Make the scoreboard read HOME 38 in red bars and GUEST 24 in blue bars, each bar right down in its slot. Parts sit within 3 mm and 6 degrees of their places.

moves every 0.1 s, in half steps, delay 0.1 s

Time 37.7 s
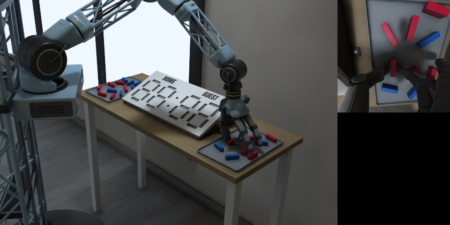C525 R562698616505600494567492427026t500473676i530614665m500523678r470615665e480555661

R500476500t500497500i500509493r500509494
R500482500t500501500i500506495r500505496
R500490500r500502498
Ri500502498r500502498
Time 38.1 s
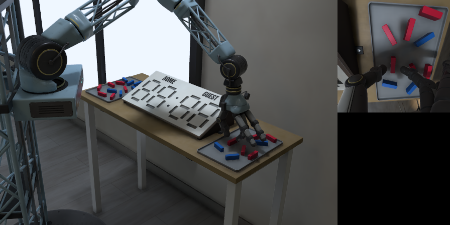C525 R562694616505600494568492427034t500470676i530623658m500527678r470622659e478553661

hold
Rr500504496
R500498500
R500490500501500501500
R500484500503500503500e499496499
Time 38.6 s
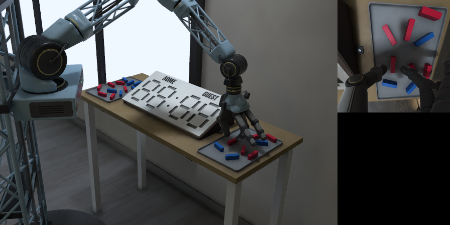C525 R562693616505600494568492427033t500471676i530624657m500527678r470622659e478552661

R500488500504500504500r500504496
R500500503506500506500
R501506501
R500508500
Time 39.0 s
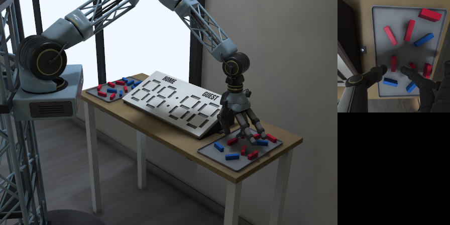C525 R562693616502600497568497426033t500471676i530624657m500527678r470622659e479553660

hold
hold
hold
hold
R500512500500498500500t500501500m500499500r500503497
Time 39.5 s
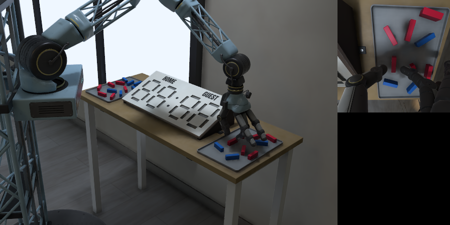C525 R562693616502600497568497426033t500471676i530624657m500527678r470622659e479553660

R503526500t500504500m500496500
R503530500
R501522499t500504500m500496500r500503497
R499510499t500504500m500496500
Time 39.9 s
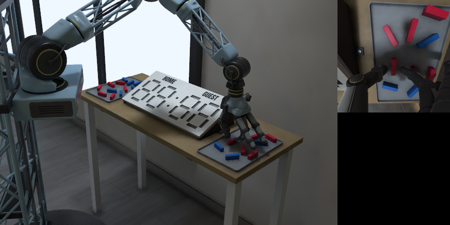C525 R563698616502600497568497427027t500474676i530624657m500524678r470621660e482556659

Rt500504500m500496500
Rt500504500m500496500
Rt500504500m500496500
Rt500504500m500496500
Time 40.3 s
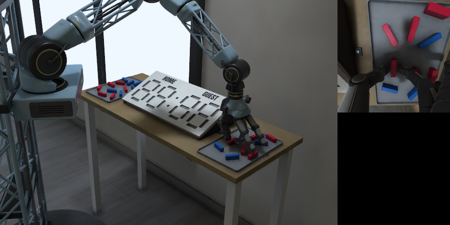C525 R562698616502600497568497427020t500477675i530624657m500520678r470621661e482556659

R500498500t500504500m500496500
R499488501t500504500m500496500
R497474503t500504500m500496500
R490454507t500501500m500498499
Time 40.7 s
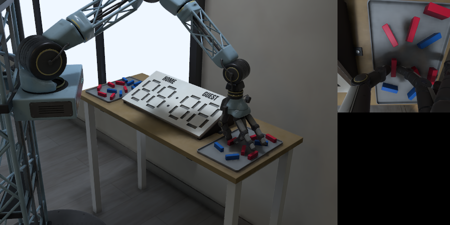C525 R562697617502600498568497427012t500482676i530624657m500517678r470621661e481554659

R480440514t500501499i500497503m500496498r500501499e463458512
R459430533503500497500t500503499i500495504m500494498r500499501e444438518
R440432553506500494500i500494505r500498501e427426520
R423444564507500493500i500493506r500499501e418422521
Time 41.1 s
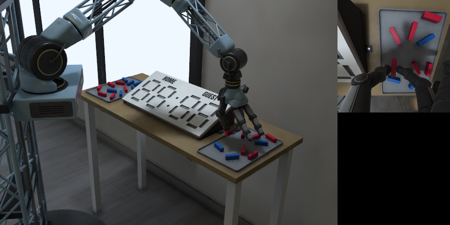C525 R557685621504600499568497427010t500482676i530621660m500515678r470619662e470542662

R416460569507500493500e417428516
R413474574508498494500i500494505r500496503e420434513
R412482576508500494500i500495504r500498501e422440508
R412490576507500493500e425444505
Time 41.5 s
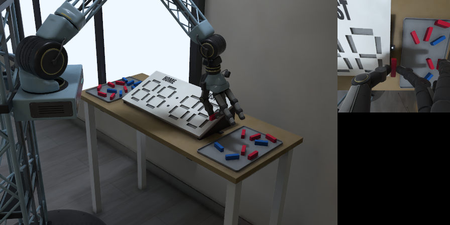C525 R540677636510599504568497427010t500482676i530615665m500515678r470616664e453528665

R410496574507500493500i500498501r500498501e428450499
R410500577508500494500i500500499r500495503e433454496
R410504577508500494500e438458492
R410506577508500494500i500499500e443462489
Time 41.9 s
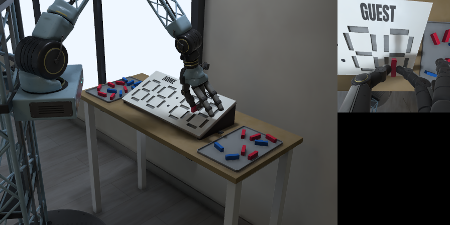C525 R522676651515598509568497427010t500482676i530611667m500515678r470613666e439518664

R412510576507500493500e450466488
R413512577507500493500e457470486
R414516576508500494500e465476488
R420518573508500494500e470484496
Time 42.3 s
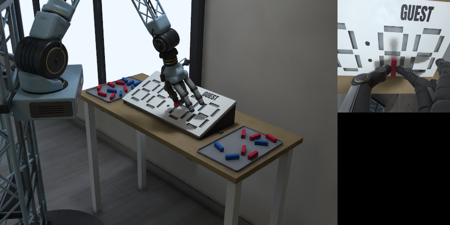C525 R504679667520597514568496426010t500482676i530611667m500515678r470611667e429512662

R427518566507500496500e469494512
R437520559506498497500e465504530
R450522551e465514539
R468522538501500499500e473518538
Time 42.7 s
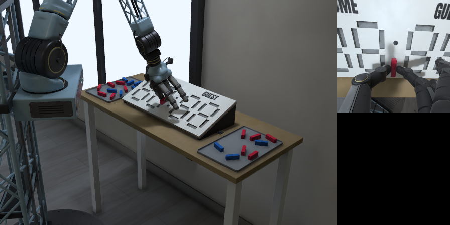C525 R489682680524596518568497427010t500482676i530611667m500515678r470611667e422512667

R485518524501500499500e486516528
R494512511e496512518
Re500506508
hold
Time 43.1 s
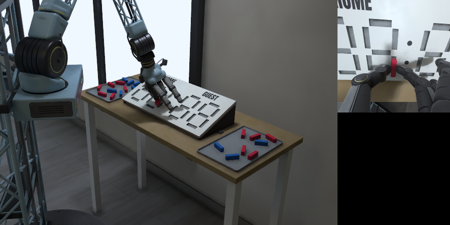C525 R486686685524595518568497427010t500482676i530611667m500515678r470611667e420515671

hold
hold
hold
R501504499500502500500
R503510500
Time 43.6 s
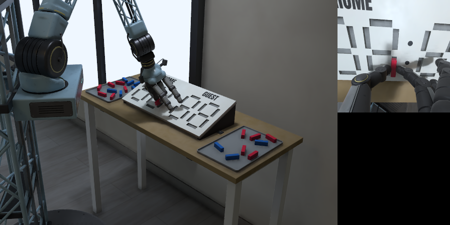C525 R486686685524595518568497426010t500482676i530611667m500515678r470611667e421515671

R504512501
R504510501
R504504501
R503502503503500497500
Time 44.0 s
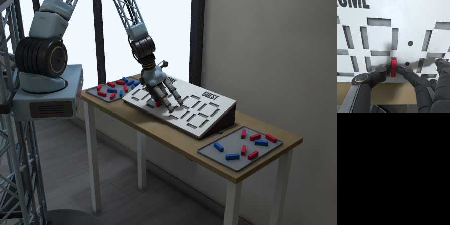C525 R487688685524595518567497426010t500482676i530611667m500515678r470611667e421517674

R499506501507500493500
R496508499511500489500
R499506499
R501502499503500494500
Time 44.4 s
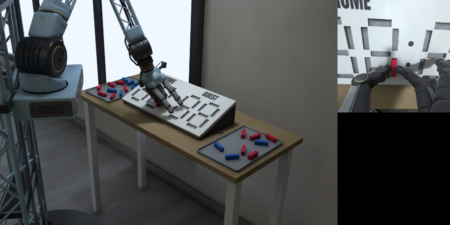C525 R487689685529593523567498426010t500482676i530611667m500516678r470611667e416521680

hold
hold
R500502500500500500500
Re515494487
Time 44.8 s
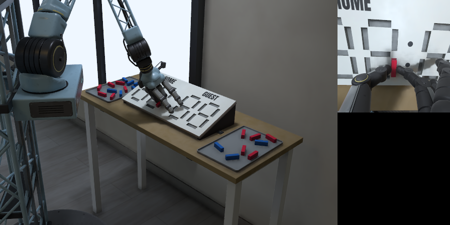C525 R487689685530592524567497426010t500482676i530611667m500516678r470611667e414523682

Re527486476
Re531484471
Re531486471
R501502501e531486471
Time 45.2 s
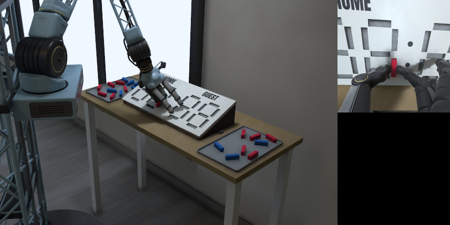C525 R487689685530592524567497426010t500483676i530611667m500516678r470611667e419519677

Re529488473
Re528490477
Re527490476
Rm500496499e524492479
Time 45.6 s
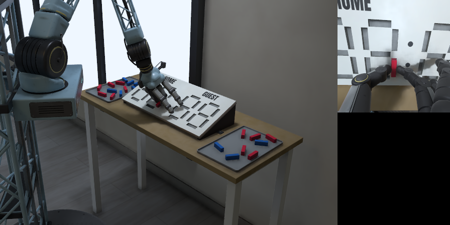C525 R487689685530592524567497426010t500483676i530611667m500516678r470611667e425517671

Rt500501500m500499500
R500500500t500499500m500501500
hold
Rt500498500m500500499
